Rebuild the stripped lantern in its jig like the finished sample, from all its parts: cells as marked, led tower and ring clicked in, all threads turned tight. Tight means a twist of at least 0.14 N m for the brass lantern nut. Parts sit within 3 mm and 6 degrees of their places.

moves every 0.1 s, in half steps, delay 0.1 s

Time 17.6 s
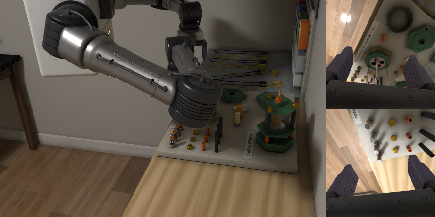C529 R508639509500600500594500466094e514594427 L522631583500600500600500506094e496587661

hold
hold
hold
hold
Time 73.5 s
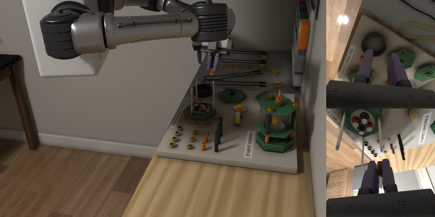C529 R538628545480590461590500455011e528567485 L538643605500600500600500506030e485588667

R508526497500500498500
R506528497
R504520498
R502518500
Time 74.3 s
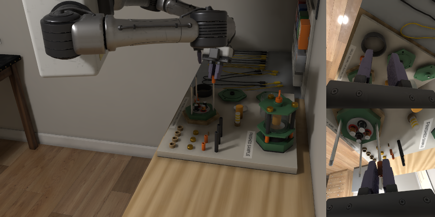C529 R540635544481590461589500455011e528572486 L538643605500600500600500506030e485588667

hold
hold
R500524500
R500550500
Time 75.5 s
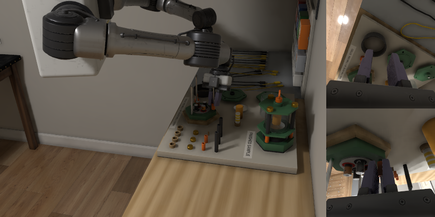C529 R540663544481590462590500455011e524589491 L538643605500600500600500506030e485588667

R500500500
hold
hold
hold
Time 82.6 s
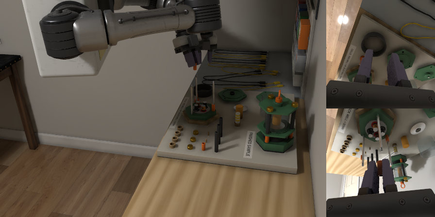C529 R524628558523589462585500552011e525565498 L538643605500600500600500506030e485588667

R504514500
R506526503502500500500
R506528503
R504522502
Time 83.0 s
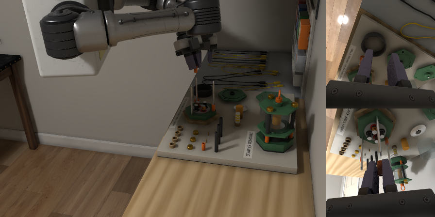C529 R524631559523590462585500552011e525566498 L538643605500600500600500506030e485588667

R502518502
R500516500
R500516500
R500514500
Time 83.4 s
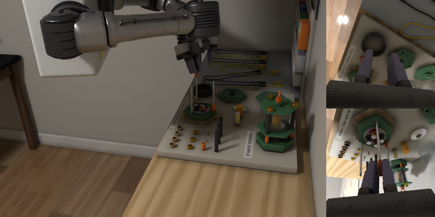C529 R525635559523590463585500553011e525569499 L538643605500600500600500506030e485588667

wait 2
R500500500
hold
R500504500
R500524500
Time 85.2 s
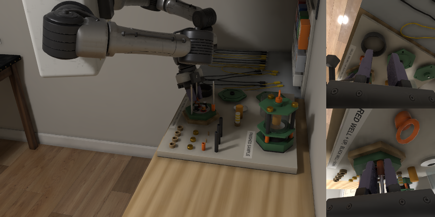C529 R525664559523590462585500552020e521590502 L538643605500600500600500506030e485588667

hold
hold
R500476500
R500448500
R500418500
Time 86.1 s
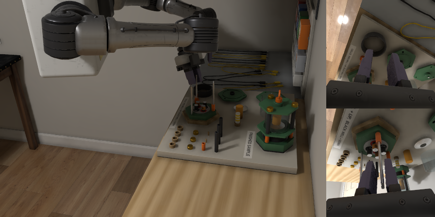C529 R525642559523590463585500552018e524578498 L538643605500600500600500506030e485588667

R500442442500488500500e520442440
R501474412500484500500e520440422
R500498398498480502500e515452409 Le500500500
R500512392498478502500e512468401
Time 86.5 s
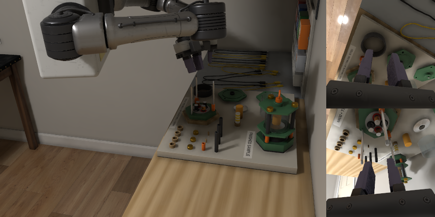C529 R525629548526590465581499559026e528566487 L538643605500600500600500506030e485588667

R500526392500480502500
R498530393500480500500
R500536396500480500500
R500540400500480500500e490520397
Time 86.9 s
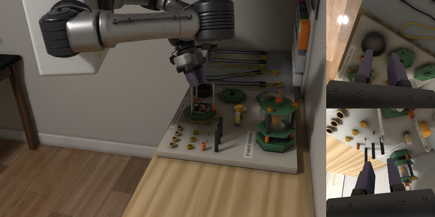C529 R525633525531590469571500571026e529562466 L538643605500600500600500506030e485587667

R500546400500480500500e484524398
R499554403498480500500e477524405 L500500500e500506500
R499560411498482500500e476524415
R499572428500486500500e478530436
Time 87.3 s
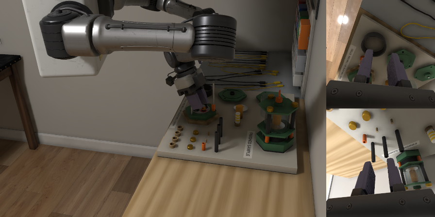C529 R525643504536590474559500580026e526566444 L538643605500600500600500506030e485588667

R499582444500488500500e482538456
R499572470e488546479
R499554490e491548489
R500528500e494532495
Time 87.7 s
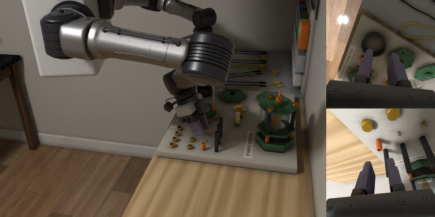C529 R524659492538590477552500585026e522575434 L538643605500600500600500506030e485588667

hold
R500500500
hold
R500504500
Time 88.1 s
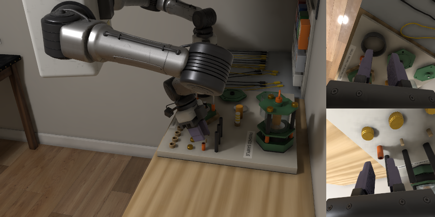C529 R524662491538590477552500585026e521579434 L538643605500600500600500506030e485588667

R500518500
R500532500
R500540502e492538497
R500538502e485550490
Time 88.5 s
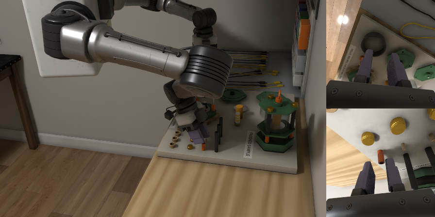C529 R524666491538590477552500585026e521581434 L538643605500600500600500506030e485588667

R500524500e489532491
Re494512495
hold
R500500500500500500482
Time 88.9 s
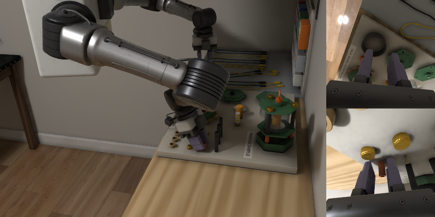C529 R524671492538590477552500585026e519588433 L538643605500600500600500506030e485588667

hold
hold
hold
hold
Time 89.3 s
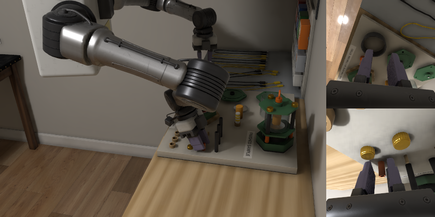C529 R524671492538590477553500585022e519588433 L538643605500600500600500506030e485588667

hold
hold
hold
R500500498500500500496
R500500498500500500504
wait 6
R500478498 L500496498
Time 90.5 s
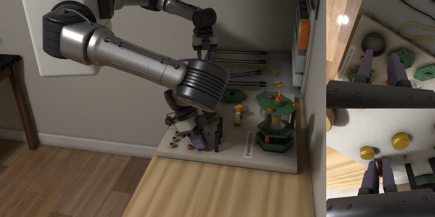C529 R524671492538590477552500585011e519588433 L538643605500600500600500506030e485588667

R500456502 L499496494500496500540
R498438516 L494524481500490500540
R495432536 L489558473500484500540
R491428555500502500500 L485582468500480500540
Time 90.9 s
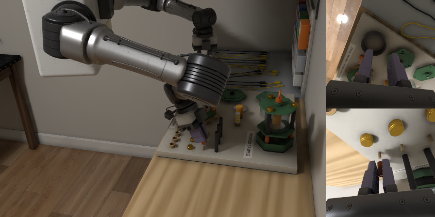C529 R524663493538590477552500585011e520584433 L537644603500600500600500509030e486589666

R489428567 L487588467500480500540
R491428573500502500500 L492574477500486500540
R489430575500504500500 L495552487500492500540
R488432579 L498526498500498500535
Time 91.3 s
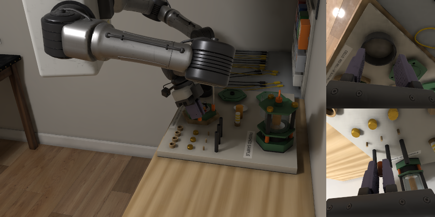C529 R522648506537590477553500585011e525578443 L535661597500600500598500522059e488598662

R488434579500502500500e519470578
R490436579500502500500e514468582
R490440581e512450586
R488446579502502500500e506442585 Le500500500
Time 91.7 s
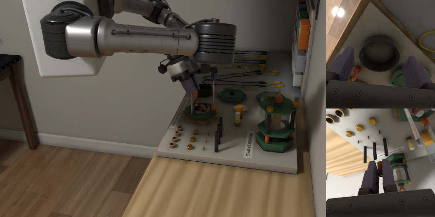C529 R520634523537590476555500583011e529571459 L534665597500600500597500523094e488600661

R489460571502504500500e501456576
R494488546e500488546
R498514520
R500516504
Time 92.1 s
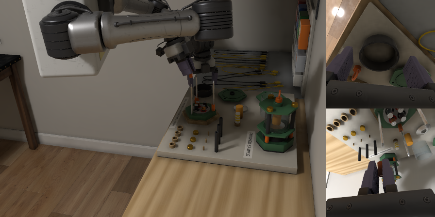C529 R518626537536590476557499582011e530563475 L534665597500600500597500523094e488600661

hold
R500500500 L500500500
hold
hold
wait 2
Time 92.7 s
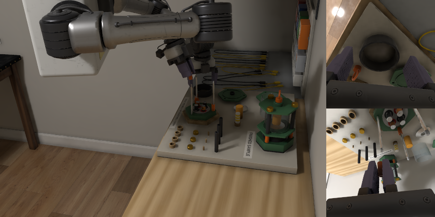C529 R518628538536590476557499582011e529565476 L534665597500600500597500523094e488600661

R502514504500500502500
R503526506
R503528506
R502522504
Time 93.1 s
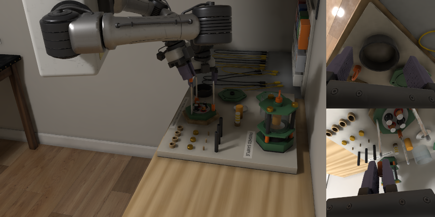C529 R518631539536590476557500582011e529566476 L534665597500600500597500523094e488600661

R500518502
R500516500
R500516500
R500516500
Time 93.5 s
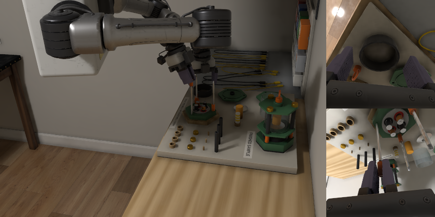C529 R518635539536590476557500582011e529569477 L534665597500600500597500523094e488600661

hold
hold
hold
R500524500 L500514498
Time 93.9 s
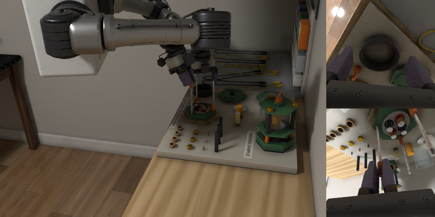C529 R518637539536590476557500582011e529570477 L534665597500600500597500523094e488600661

R500550500 L500526498500498500500
R498570500 L498532498
R500578500 L498528500500500500481
R500582500 L500516502
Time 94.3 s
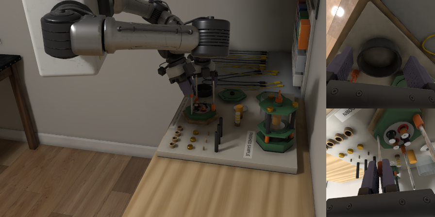C529 R518648539536590475557500582011e529576478 L534670596500600500597500523094e488602660

R500578498 L500506500
R498560500
R500540500500500500510
R500520500500500502507
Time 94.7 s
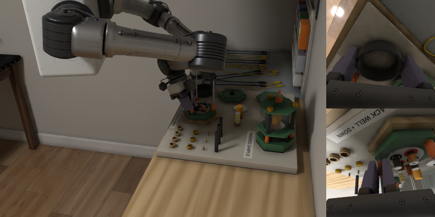C529 R518662539536590476557500582011e527586480 L534671596500600500597500523079e488603660

hold
hold
L498500502500500500495
hold
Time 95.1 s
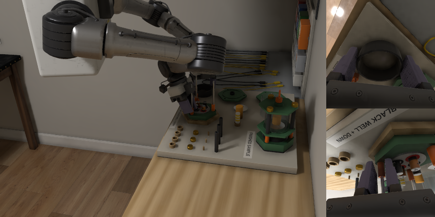C529 R518664539535590475557500582018e526588480 L534671596500600500597500523079e488603660

L500500500
hold
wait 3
R500478500
R500454500 L500496500
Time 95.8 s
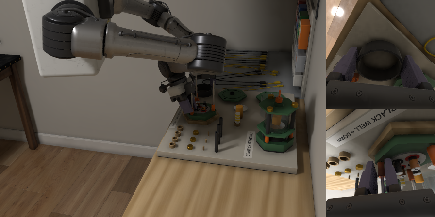C529 R518664539535590475557500582018e526588480 L534671596500600500597500523079e487603660

R500428500 L500476500
R500412500 L500452500
R502400502 L501424494
R502402500e509434489 L500406482
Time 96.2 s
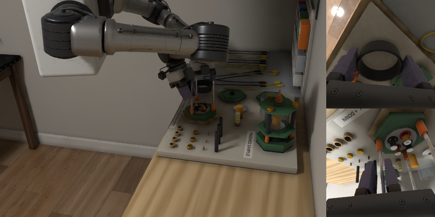C529 R518647539535590476557500582018e528580478 L534664596500600500597500523079e487601661

R503418492502508500500e506446482 L497400468e526468499
R506440480506520501500e503466468 L492404453e535472487
R516464457516544506500e503488432 L492412439
R526482434521564508500e497510403 L491422427
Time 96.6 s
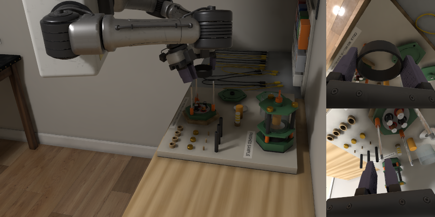C529 R519632536532592476565497576018e529569474 L533643589500600500597500523079e492594661

R530494421525576508500e489524382 L488430416
R530500421527580509500e481524386 L489438410
R530508422527580509500 L487452406
R530510422525578508500 L485460402e570502420
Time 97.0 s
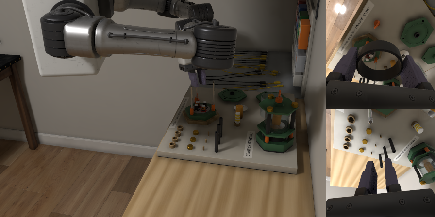C529 R525631520513597481596492528018e527572451 L531629571500600500597500523079e504593650

R531514427525576508500 L486476398e568484418
R531520433525572506500 L487496404e558488419
R521524448520556506500 L490518437
R513524467512536503500 L495532471
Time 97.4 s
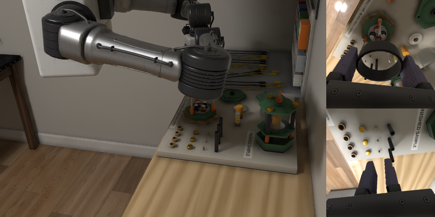C529 R532634505501600496596498474018e519578429 L528626551500600500597500523079e519592633

R505516488 L498526496
R502506496502504500500
R500500500500500500500
hold
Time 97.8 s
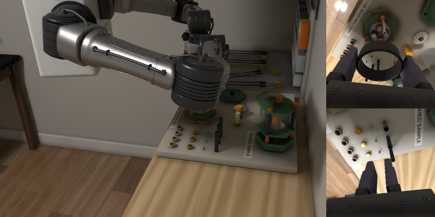C529 R533637502500600500593500463018e515581423 L527630549500600500597500523079e519595629

hold
hold
hold
L500518498
L500540498
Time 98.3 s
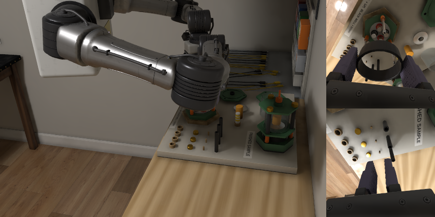C529 R533636502500600500593500463018e515581423 L527630549500600500597500523079e519595630

L500560498
L500570500
L500576500
L500578500
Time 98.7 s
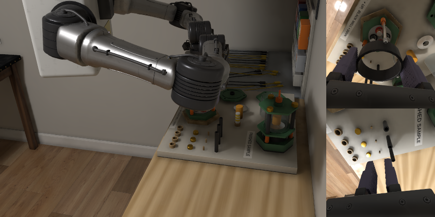C529 R533636502500600500593500463018e515581423 L528641549500600500597500523079e517600629

L498574500
L498568500
L500552500
L500536500
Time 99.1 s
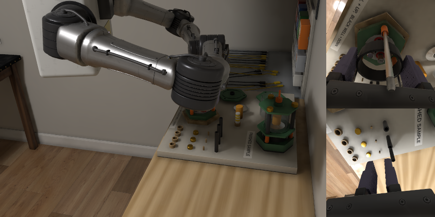C529 R533636502500600500593500463018e515581423 L527657549500600500597500523079e513608629

L500526500
L500520500
L500512500
hold
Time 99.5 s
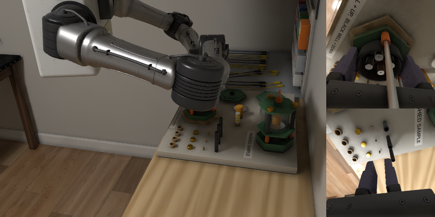C529 R533636502500600500593500463018e515581423 L527664549500600500597500523079e512611629

hold
L500500500
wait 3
L500500500500500500510
L500500500500500500507
hold
hold
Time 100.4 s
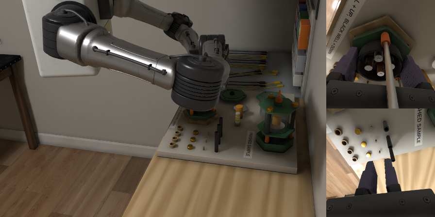C529 R533636502500600500593500463018e515581423 L527664549500600500597500523079e512611629

hold
hold
L500492500
L500472500
L500446500
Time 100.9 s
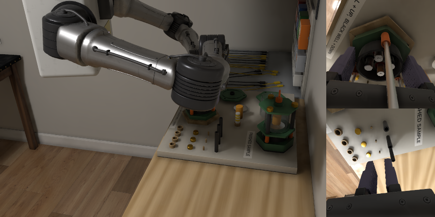C529 R533636502500600500593500463018e515581423 L527663549500600500597500523086e512611629

R502500500 L502418500
L502400500
L500394500
L505402507502500502460
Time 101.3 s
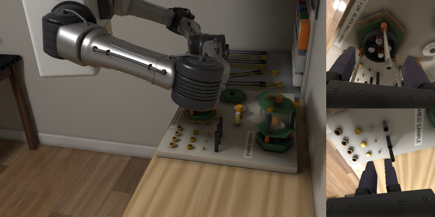C529 R533636502500600500593500463018e515581423 L528647549500600500597500523086e515604629

L520426522502500502460
L540454540500500500460
L558488560
L569514571500500500460
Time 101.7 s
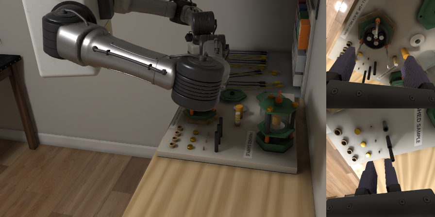C529 R533636502500600500593500463018e515581423 L532631553500600500597500523083e517595633

L573530573500500500462
L571540571
L568548569
L564558564
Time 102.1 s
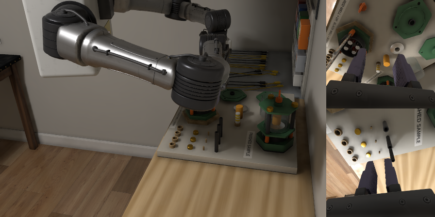C529 R533636502500600500593500463018e515581423 L547636568499600500597501523047e512594642

L559568558
L549578551e490516503
L540586540e492520497
L528586527
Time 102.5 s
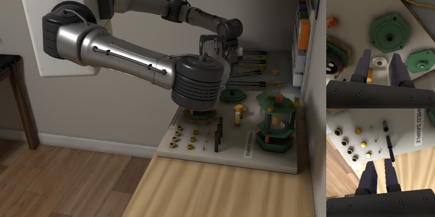C529 R533636502500600500593500463018e515581423 L559650581499600500597501523036e509597644

L513570511
L502546500
L500522498
R500500500
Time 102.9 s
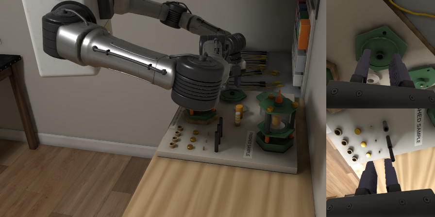C529 R533636502500600500593500463018e515581423 L563665584500600500597500523036e508602642

hold
hold
L500510500
L500522500
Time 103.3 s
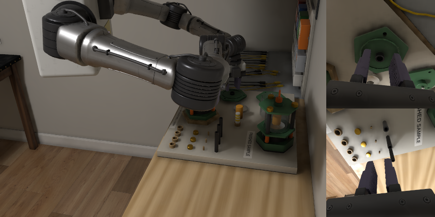C529 R533636502500600500593500463018e515581423 L563666584500600500597500523036e508602642

L500526500
L500522498
L500514500
hold
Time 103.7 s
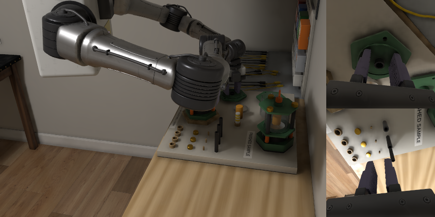C529 R533636502500600500593500463018e515581423 L563670584500600500597500523036e508604641

L500502500500500500464
hold
hold
L498504500
hold
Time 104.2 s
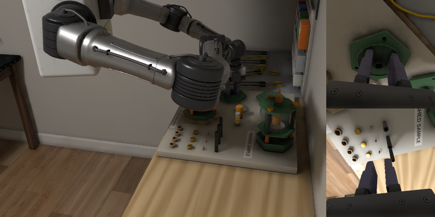C529 R533636502500600500593500463018e515581423 L563670584500600500597500523025e508604640

hold
hold
hold
L500478500
L500452500
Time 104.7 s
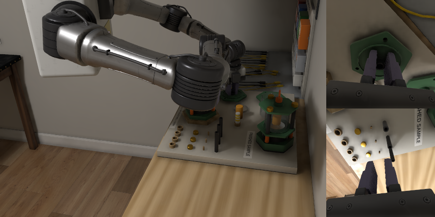C529 R533636502500600500593500463018e515581423 L563671584500600500597500523017e507605640

L496422496
L487404487
L476400476
L465406464e511462509
